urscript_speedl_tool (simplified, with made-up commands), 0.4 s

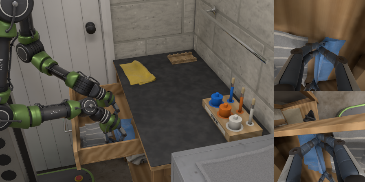R -130 927 1067, 16 99 4, -97 17 -15, 0, tips 0 -10 145, 12 3 146, -12 2 146. L -165 927 1247, 17 98 4, 95 -18 24, 0, tips 0 6 145, 12 -8 147, -12 -7 147. Base. Camera 1649, -2 53 85, 100 5 0

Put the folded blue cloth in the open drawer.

right: speedl(in_tool([0.001, 0.032, 0.009, 0.00, 0.00, 0.00]), a=5)
right: rq_move(255)
right: set_thumb([0.000, 0.000, 0.000])
right: set_index([0.000, 0.000, 0.000])
right: set_middle([0.000, 0.000, 0.000])
left: speedl(in_tool([0.002, -0.034, 0.009, 0.00, 0.00, 0.00]), a=5)
left: rq_move(255)
left: set_thumb([0.000, 0.000, 0.000])
left: set_index([0.000, 0.000, 0.000])
left: set_middle([0.000, 0.000, 0.000])
set_base([0.000, 0.000, 0.000])
